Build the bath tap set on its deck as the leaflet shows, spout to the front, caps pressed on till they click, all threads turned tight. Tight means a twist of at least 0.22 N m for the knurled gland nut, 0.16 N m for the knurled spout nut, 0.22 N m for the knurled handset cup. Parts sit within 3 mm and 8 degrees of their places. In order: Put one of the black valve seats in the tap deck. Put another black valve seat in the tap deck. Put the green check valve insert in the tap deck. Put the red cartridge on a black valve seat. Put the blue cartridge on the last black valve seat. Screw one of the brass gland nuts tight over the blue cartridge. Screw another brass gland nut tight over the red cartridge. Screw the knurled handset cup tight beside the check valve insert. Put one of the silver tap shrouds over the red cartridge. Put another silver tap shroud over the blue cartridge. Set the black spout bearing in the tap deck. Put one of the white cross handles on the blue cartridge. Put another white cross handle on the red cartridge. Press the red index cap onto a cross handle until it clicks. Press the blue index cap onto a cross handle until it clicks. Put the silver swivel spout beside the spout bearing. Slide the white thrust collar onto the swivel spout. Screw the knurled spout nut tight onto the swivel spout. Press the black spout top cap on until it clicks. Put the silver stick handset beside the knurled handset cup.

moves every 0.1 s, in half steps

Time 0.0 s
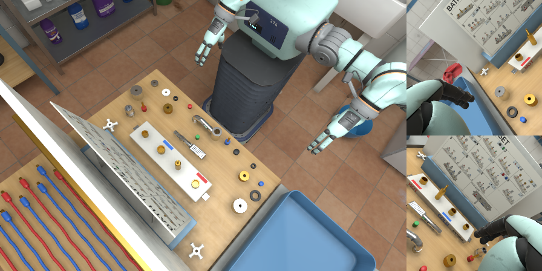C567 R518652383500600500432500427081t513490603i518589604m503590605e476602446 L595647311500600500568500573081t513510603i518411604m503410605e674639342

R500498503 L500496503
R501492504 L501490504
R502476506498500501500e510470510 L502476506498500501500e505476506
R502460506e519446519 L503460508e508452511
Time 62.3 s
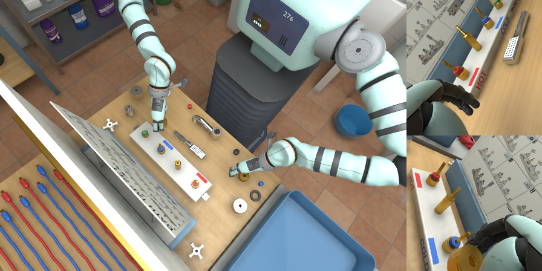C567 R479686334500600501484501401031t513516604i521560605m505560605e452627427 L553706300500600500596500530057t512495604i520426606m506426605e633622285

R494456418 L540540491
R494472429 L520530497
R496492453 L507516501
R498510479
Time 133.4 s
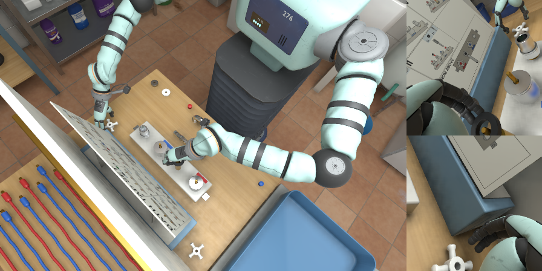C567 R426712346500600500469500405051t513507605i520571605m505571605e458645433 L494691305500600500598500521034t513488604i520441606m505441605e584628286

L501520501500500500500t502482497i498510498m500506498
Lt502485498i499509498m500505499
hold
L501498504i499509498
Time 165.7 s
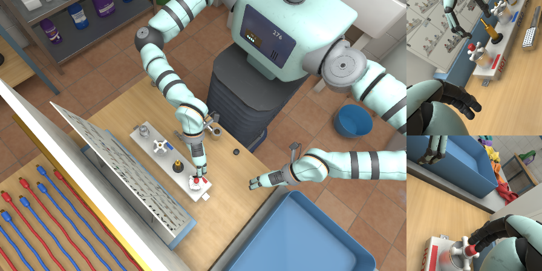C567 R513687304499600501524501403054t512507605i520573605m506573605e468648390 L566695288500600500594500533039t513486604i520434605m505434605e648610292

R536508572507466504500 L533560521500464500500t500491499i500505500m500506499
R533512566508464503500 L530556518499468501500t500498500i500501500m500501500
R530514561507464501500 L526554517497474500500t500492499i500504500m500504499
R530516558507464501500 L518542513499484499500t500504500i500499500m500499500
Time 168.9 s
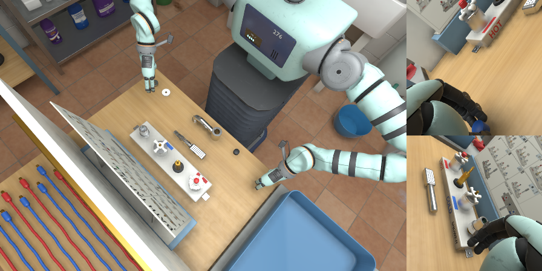C567 R466685377500600501493501400045t513510605i520568605m505568605e454626470 L572713293500600500582500557011t513473604i520451605m505448605e647624289

R427490546497524500500 L429450523500506500500t501490497i499505498m500505498
R445492533497514500500 L411452527500510500500t501488497m500506498
R465494521 L407456529500514500500
R482496513500502500500 L405460530500516500500i499505499
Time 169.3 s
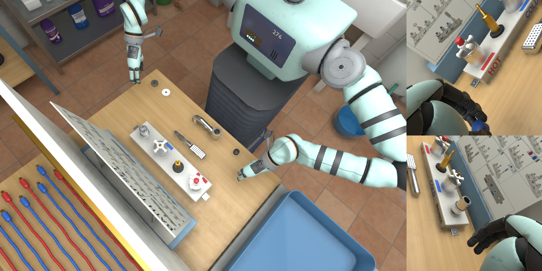C567 R456684383500600500484500401045t513510605i520568605m505568605e458619477 L552703298500600500587500550010t513472604i520451605m506448605e636627283

L405464530500516500500t500488496i499506498m499507497
L404466532500516500500e418512478
L403466530499516501500m499508497e414504482
L403466530499518501500t501487496
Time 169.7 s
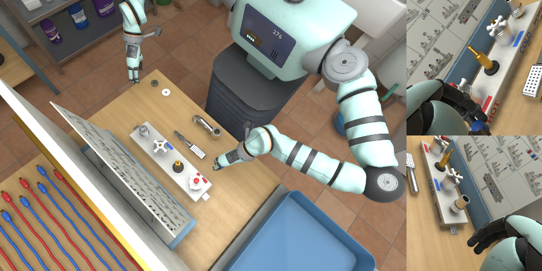C567 R456684383500600500484500401045t513510605i520568605m505568605e458618477 L531696304500600500592500539009t513472604i520452605m505448605e616630278

L404470532500518500500t501486495i499506498
L404470532501518501500t501485495m500509497
L403472530500518503500t501484494i498507498m500509496
L403474530499518501500t501483494i498508497m500510495
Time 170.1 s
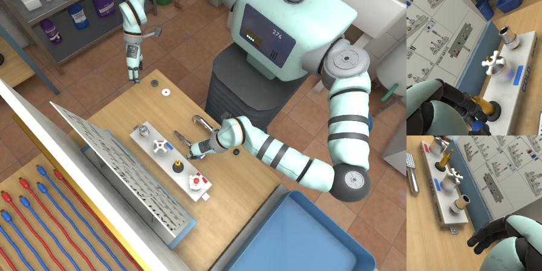C567 R456684383500600500484500401045t513510605i520568605m505568605e458618477 L509690311500600500597500525009t513472604i520452605m505448605e595631278

L404476532499516501500
L403478530500514503500
L403480530501514501500
L411488527500510500500e428494530
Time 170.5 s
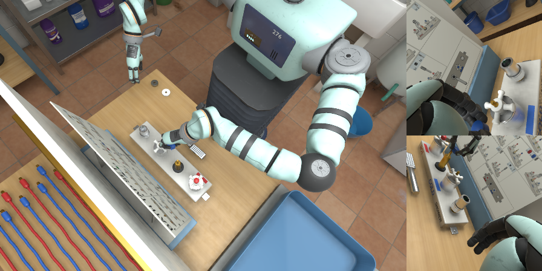C567 R456684383500600500484500401045t513510605i520568605m505568605e458618477 L488686317501600500599499514009t513472604i520453605m506449605e576630283

L425496524499508501500
L451508516
L476516507
L492512503
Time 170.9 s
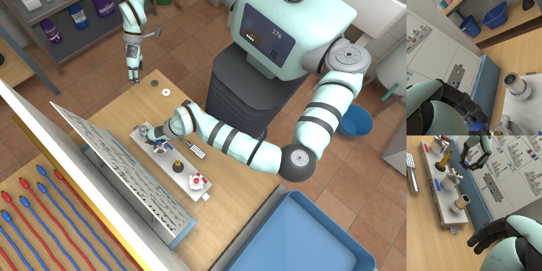C567 R456684383500600500484500401045t513510605i520568605m505568605e458618477 L478688320500600500599500511009t513472604i520453605m506449605e566631289

L500504503
hold
hold
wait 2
L500498500
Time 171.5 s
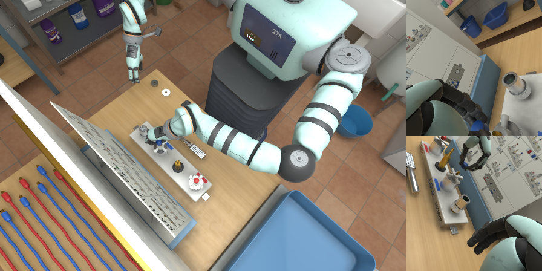C567 R456684383500600500484500401045t513510605i520568605m505568605e458618477 L478688320500600500599500512009t513472604i520453605m506449605e566631289

hold
Li499506498m499510496
hold
hold
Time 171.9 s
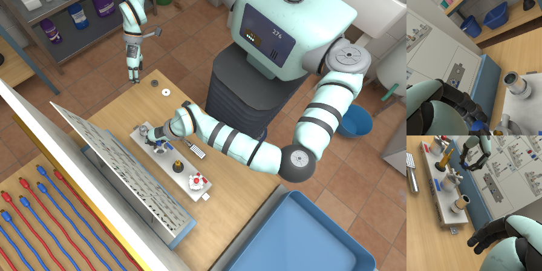C567 R456684383500600500484500401045t513510605i520568605m505568605e458618477 L478688320500600500599500512009t513472604i520453605m505448605e566631289

L501508507
L503516511503500500500
L503518508
L501518507
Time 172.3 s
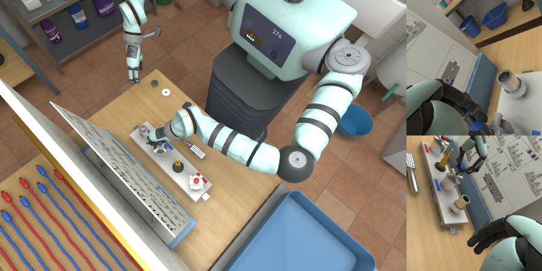C567 R456684383500600500484500401045t513510605i520568605m505568605e458618477 L479692321500600501599500512009t513472604i520453605m505448605e566634289

L500514506
L500508503
hold
hold
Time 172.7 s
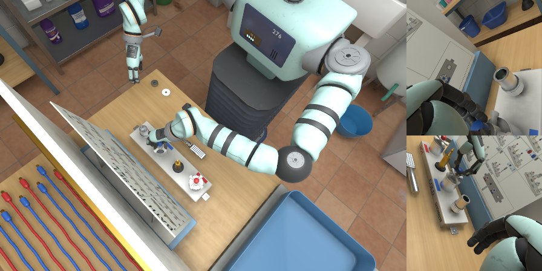C567 R456684383500600500484500401045t513510605i520568605m505568605e458618477 L479694321500600501599500512009t513472604i520452605m505448605e566635289

hold
hold
L500502503
L500506503
L500506503
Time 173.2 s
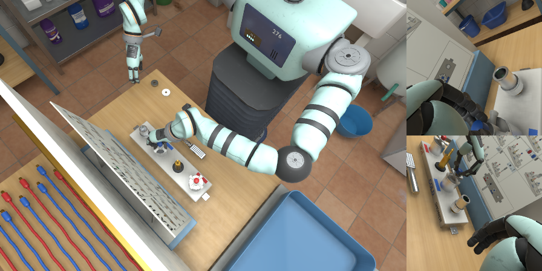C567 R456684383500600500484500401045t513510605i520568605m505568605e458618477 L479695321500600501599500512009t513471604i520452605m505448605e566636290

L500504503
hold
hold
Lt500488496i499505498m500509496
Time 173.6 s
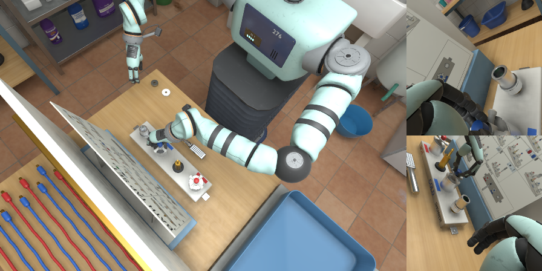C567 R456684383500600500484500401045t513510605i520568605m505568605e458618477 L479695321500600501599500512009t513471604i520452605m505448605e566636290

Lt500496499i500502500m500503499
Lt500501500i500499500m500499500
Lt500501500i500499500
Lt500501500i500498500m500498500
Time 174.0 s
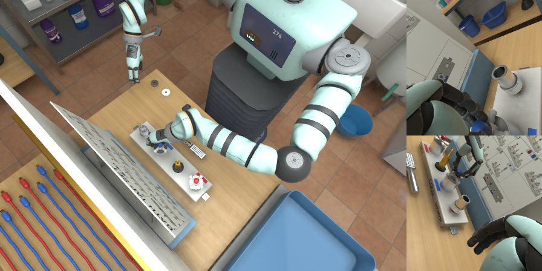C567 R456684383500600500484500401045t513510605i520568605m505568605e458618477 L479695321500600501599500512012t512474604i520451605m505447605e566636290

Lt500502500i500497500m500498500
Lt500505500i500492500m500494500
L500496503t500511500i500487500m500489500
L500488503i500488500m500491500
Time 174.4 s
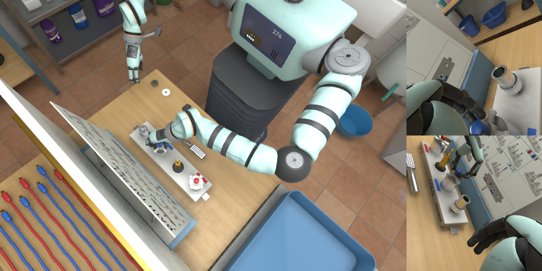C567 R456684383500600500484500401045t513510605i520568605m505568605e458618477 L479695321500600501599500512023t512478604i520444605m505441606e566636290

L500480503497500500500m500495500
L506476503
L511476500
L525486494
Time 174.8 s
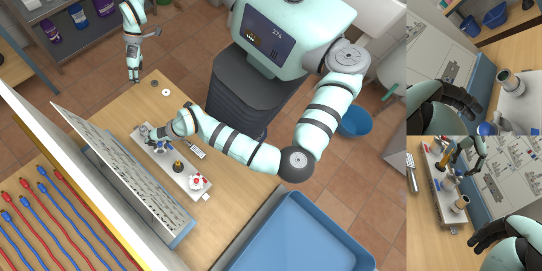C567 R456684383500600500484500401045t513510605i520568605m505568605e458618477 L480691321500600500599500512036t512485604i520436605m505436606e567633288

L535498490
L525506494
L508514500
L500520503
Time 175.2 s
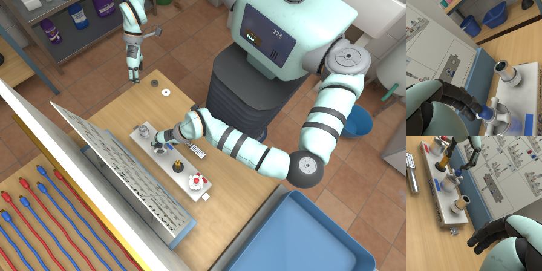C567 R456684383500600500484500401045t513510605i520568605m505568605e458618477 L485692319500600500599500512036t512485604i520437605m505436606e571634286

R499500504 L499524504
L500530503i500498501
L501534501
L503534500i501495502
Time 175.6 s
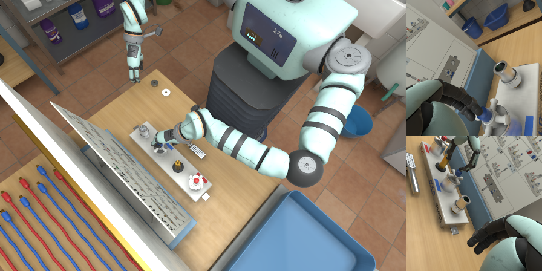C567 R456684383500600500484500401045t513510605i520568605m505568605e458618477 L485693319497600500599503512035t512485604i519440604m505436606e571635286

Li501494502
Li501493503
Li501492503
R499500499t500497500i500503500m500503500 L503530500t500503500i501489503m500498500
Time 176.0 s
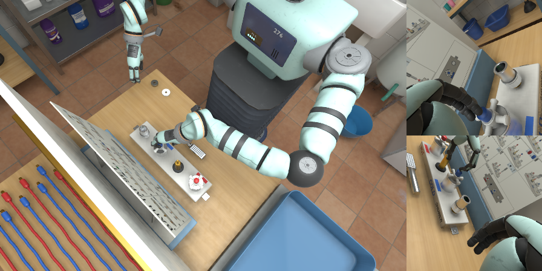C567 R456684383500600500484500401045t513510605i520568605m505568605e458618477 L485693319496600500599504512035t512485604i519440604m505436606e572636286

R514502491500498500500t500494500i500507500m500507500 L503514500t500504500i501485502m500496499
R532506479500494500500t500494500 L507494499i501484502m500496500
R558510464503486500500i500504500 L531476486i501484501
R580510456504476501500 L559460474i501493500
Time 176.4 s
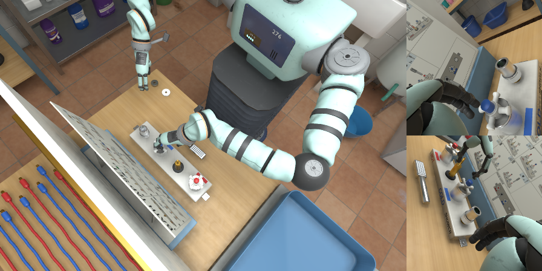C567 R466686377500600502492501400057t512505605i520574605m505575605e456624473 L490689317499600500599501512048t512489604i520424606m505432605e574633284

R589510453503468503500 L585462466499498499500i500505499e585458466
R589510453503464503500 L597476461499496499500i500508499
R583512456504464501500 L599486460500496497500
R575512459506464500500 L597492459500496497500i500503500
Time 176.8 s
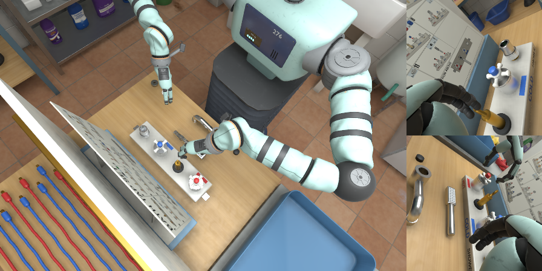C567 R485688366497600504519505402057t512504605i520574605m505575605e450636457 L510685307499600500599501514045t512489604i520431605m505432605e595626278

R572512462504464501500 L596494457501496499500
R571512463503464500500 L599494457501494499500
R571512463503464500500 L600494459
R571514463504462501500 L597496459499496499500
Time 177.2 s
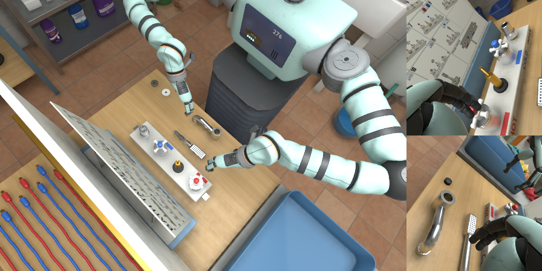C567 R501691357494600507545508411058t512504605i520574605m505575605e450644439 L532684297499600500598501518045t512489604i520431605m505432605e619620278

R572516462504464501500 L597498459499496499500
R575516459504464501500 L597498459501496499500
R579518457504464501500 L588498463501496499500
R583522456503466500500e543530394 L575500470
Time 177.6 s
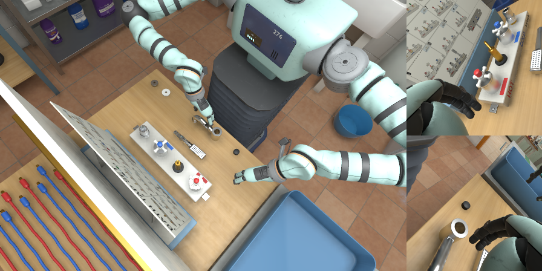C567 R518696347491599509568513428058t512504605i520574605m505575605e454649417 L552684288499600500598501520045t512489604i520432605m505432605e640611287

R578526459503470500500e549532408 L554500477499498499500
R566526464501478501500 L534500486
R545526477500486500500 L516500496
R525522489
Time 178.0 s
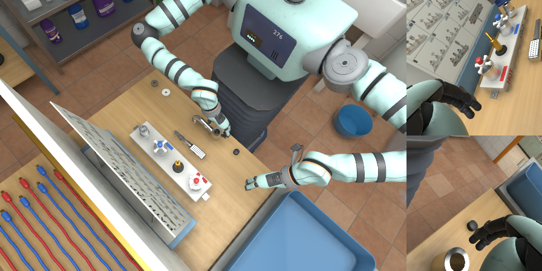C567 R530702340489599509578514439058t512504605i520574605m505575605e463655402 L559684285500600500598500521045t512489604i520432605m505432605e647607292

R508512497
hold
R500498503500500500500
R500498503
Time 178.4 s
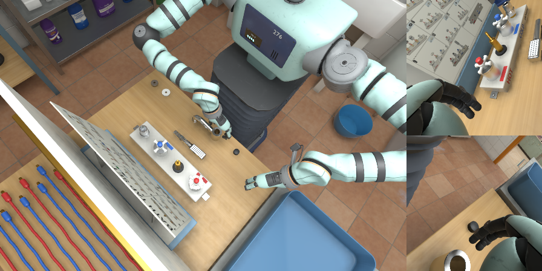C567 R531703340489599509578514439058t512504605i520574605m505575605e464656401 L559684285500600500598500521045t512489604i520432605m505432605e647607292

hold
hold
L499498507
hold
hold
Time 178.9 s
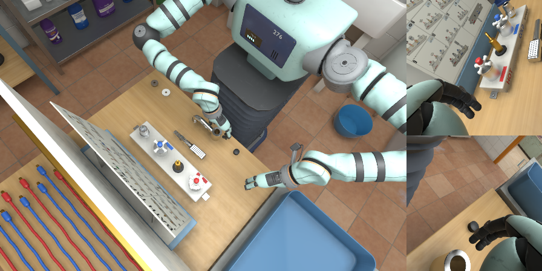C567 R531703340489599509578514439058t512504605i520574605m505575605e464656401 L559684285500600500598500521045t512489604i520432605m505432605e647607292

hold
R500510503t500504500i500495500m500495500
R500522503
R500524503t500504500i500495500m500495500
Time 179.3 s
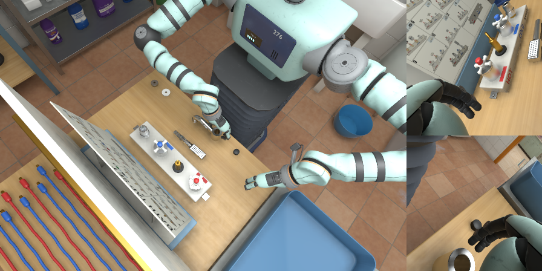C567 R531706340489599509578514439051t512507605i520570605m505571605e465657401 L559684285500600500598500521045t512489604i520432605m505432605e647607291

R499522501t500504500i500495500m500495500
R500516503t500504500i500495500m500495500
R500508503t500504500i500495500m500495500
R500504503t500504500i500495500m500495500
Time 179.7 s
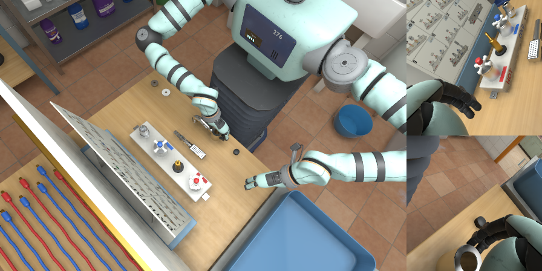C567 R531709339489599509578514439041t513511605i520565605m505565605e466660402 L559684285500600500598500521045t512489604i520432605m505432605e647607291

Rt500504500i500495500m500495500
Rt500504500i500495500m500495500
Rt500504500i500501500m500499500
Rt500506499i500498499m500497499
Rt501516497i499493499m500493498
Rt502519496i499490498m500490497
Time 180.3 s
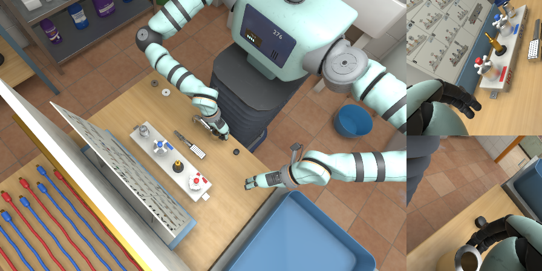C567 R531710340489599509578514439034t512515605i520562605m505562605e466660402 L559684285500600500598500521045t512489604i520432605m505432605e647607292

R500494503
R499480501t502519496i499489498m499489497
R494462497499502501500
R480440483499516501500t502522494i499488497m499489496
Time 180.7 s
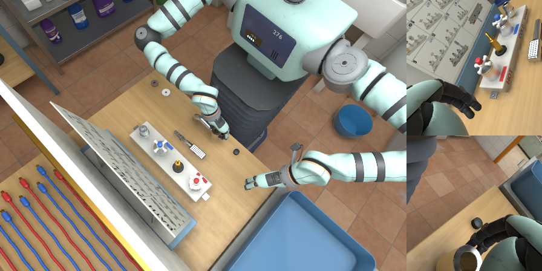C567 R530706339489599508578514439033t513515605i520561605m505560605e465657402 L559684285500600500598500521045t512489604i520432605m505432605e647607292

R466424469500534500500t502526493i498487497m500488496
R456422459501552499500t502528491i498486496m500487495
R449428455500564500500i498486497
R449436455501570501500e497454475
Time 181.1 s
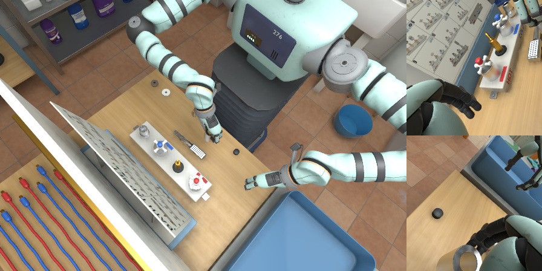C567 R521690330493599512550513415032t513515605i520561605m505560605e461646399 L559684285500600500598500521045t512489604i520432605m505432605e647607292

R450440454501572501500e503452469
R452446455500570500500
R450450456500570500500
R447454454500572500500
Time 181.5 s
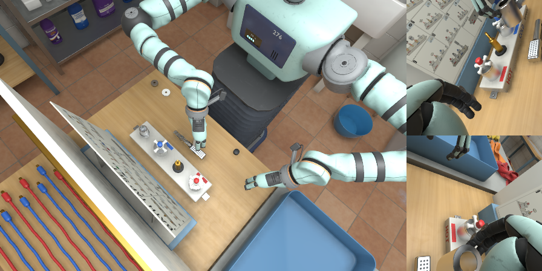C567 R510679320501599514499514401032t513516604i520561605m505560605e461636394 L559684285500600500598500521045t512489604i520432605m505432605e647607292

R443458449500572500500
R439472445501570501500
R439492445501566501500
R457526463499552501500
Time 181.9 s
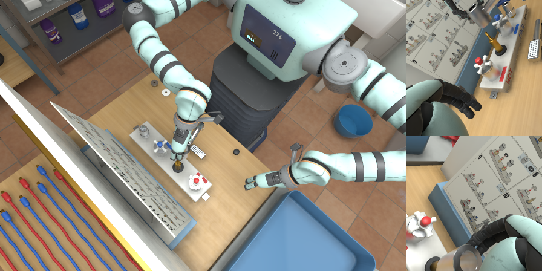C567 R497673307508599512449514415032t513516604i520561605m505560605e465627386 L559684285500600500598500521045t512489604i520432605m505432605e647607292

R480554486499538501500
R493550499500520500500
R497534503
R501518504
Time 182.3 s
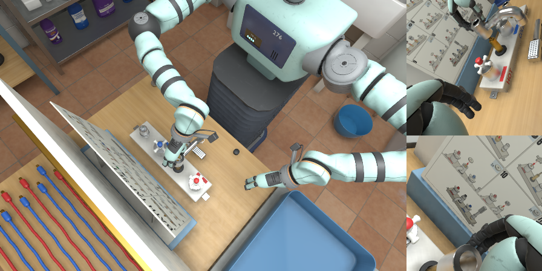C567 R495683304509599510434514426032t513516604i520561605m505560605e468631384 L559684285500600500598500521045t512489604i520432605m505432605e647607292

hold
hold
Rt501527492m500487496
hold
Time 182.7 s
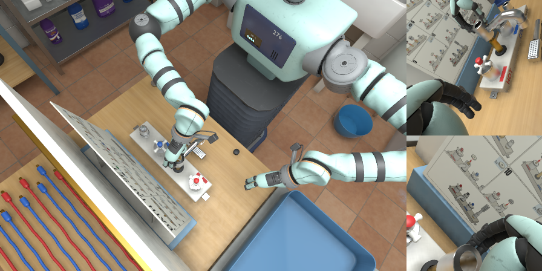C567 R495684304509599510435513425032t513516604i520561605m505560605e468632384 L559684285500600500598500521045t512489604i520432605m505432605e647607292

hold
hold
R500494506
hold
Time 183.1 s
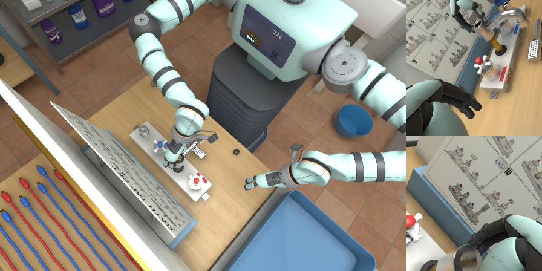C567 R495684304509599510435513425032t512516604i520561605m505561605e468632384 L559684285500600500598500521045t512489604i520432605m505432605e647607292

hold
hold
R500504503503494497500
R499510501501490496500
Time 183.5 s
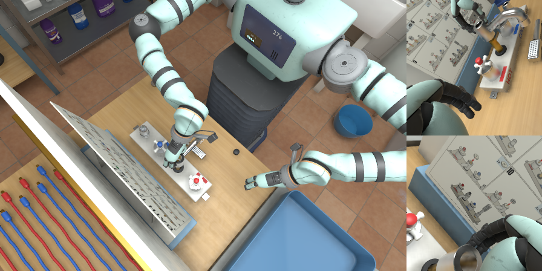C567 R495685304510599511437515424032t512516604i520561605m505561605e468632384 L559684285500600500598500521045t512489604i520432605m505432605e647607292

R499512501500490497500
R497512503500494497500
R499508504
R500504503
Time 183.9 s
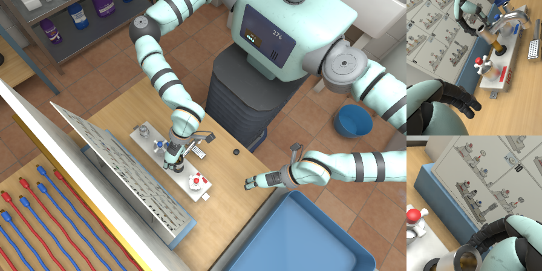C567 R494688304511599511440515421032t512516604i520561605m505561605e468635385 L559684285500600500598500521045t512489604i520432605m505432605e647607292

hold
hold
hold
R500510506
R501524504
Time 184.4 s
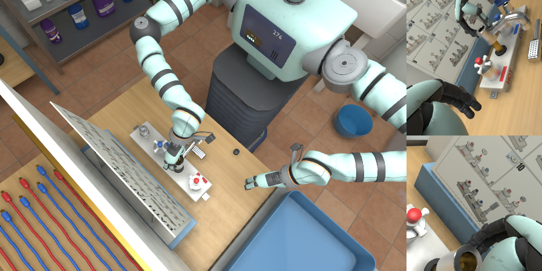C567 R495689304511599511440515421032t512516604i520561605m505561605e468636385 L559684285500600500598500521045t512489604i520432605m505432605e647607292

R500532503
R500534503
R500530503
R500524503
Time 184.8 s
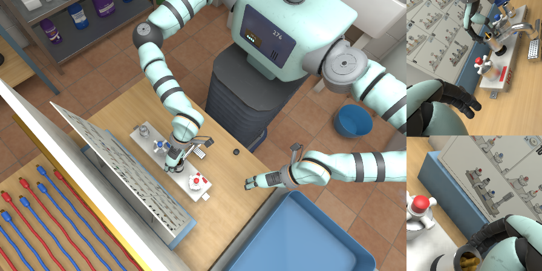C567 R495697304511599511440515421032t512516604i520561605m505561605e469641385 L559684285500600500598500521045t512489604i520432605m505432605e647607292

R499516504
R500508503
R500500503
hold
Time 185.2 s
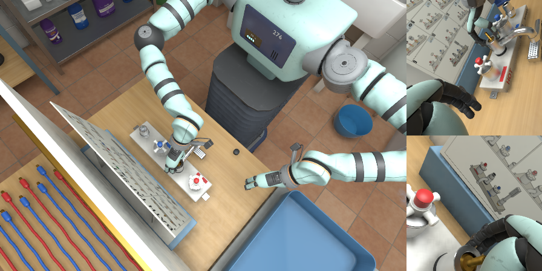C567 R494700304510599511440515421032t511516604i520561605m505561605e470642385 L559684285500600500598500521045t512489604i520432605m505432605e647607292

hold
R500498503t503521495i499489497m500490497
R500498503500498500500t501507499i500496499m500496499
Rt500499500i500501500m500501500
R501498504501502499500t500499500i500502500m500502500
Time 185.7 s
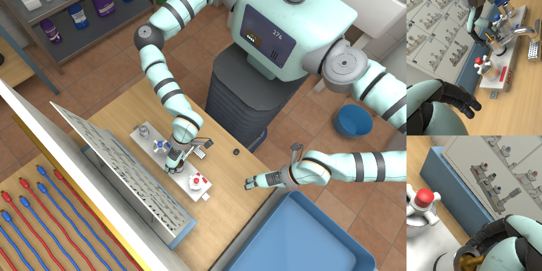C567 R494700304510599511441515421036t512513605i520562605m505561605e470642386 L559684285500600500598500521045t512489604i520432605m505432605e647607292

Rt500499500i500502500m500502500
R500494503500500500500t500499500i500503500m500502500
R500478503t500495500i500505500m500505500
R500460503t501495500m500506500
